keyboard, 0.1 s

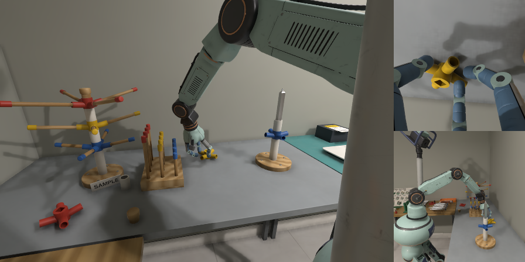R 5 358 737, 21 93 31, -82 0 57, 37, tips 0 -49 146, 13 7 147, -13 8 146. Base. Camera 401, -1 33 95, 100 2 0

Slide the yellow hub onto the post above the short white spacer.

> d3 f6 w2 x1
